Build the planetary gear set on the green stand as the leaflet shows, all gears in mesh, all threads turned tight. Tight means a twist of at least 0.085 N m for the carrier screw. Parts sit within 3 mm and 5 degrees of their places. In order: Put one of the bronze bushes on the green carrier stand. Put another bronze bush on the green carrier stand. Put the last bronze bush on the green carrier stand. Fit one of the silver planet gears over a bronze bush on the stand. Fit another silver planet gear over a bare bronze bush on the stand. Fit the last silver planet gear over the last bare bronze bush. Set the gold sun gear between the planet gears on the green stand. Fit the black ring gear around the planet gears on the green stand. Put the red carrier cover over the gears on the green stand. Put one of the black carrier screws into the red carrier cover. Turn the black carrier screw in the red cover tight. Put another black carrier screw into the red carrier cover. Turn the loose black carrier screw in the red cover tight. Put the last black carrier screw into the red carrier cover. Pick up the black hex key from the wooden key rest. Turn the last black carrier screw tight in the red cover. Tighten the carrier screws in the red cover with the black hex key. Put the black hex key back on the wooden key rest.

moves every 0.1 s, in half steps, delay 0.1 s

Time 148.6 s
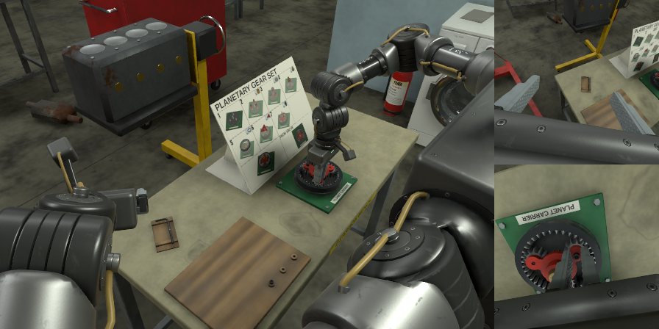C539 R554689460500600500445500416015e604596484 L442604353475556579597508524110e466581240

R500498500500388500500
R500500500500388500500e492484500
R501500499500390500500
R500498500500390500500
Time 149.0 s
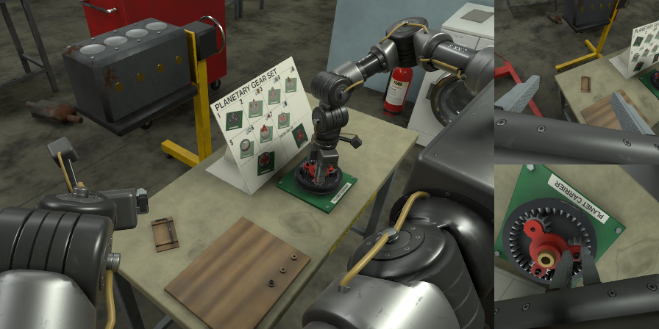C539 R554689460500600500524500403015e602593484 L442604353475556579597508524110e466581240

R500500500500388500500e492482500
R501500501500388500500
R500498500500388500500
R500500500500390500500e490482498
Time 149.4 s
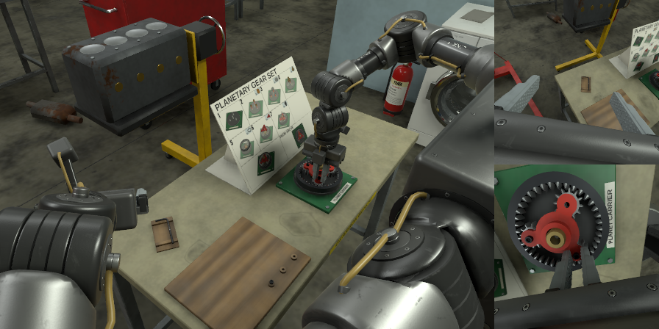C539 R554689460500600500588500453015e600589484 L442604353475556579597508524110e466581240

R500500500500388500500
R500498500500388500500
R500500500500390500500e489484497
R500500500499388501500
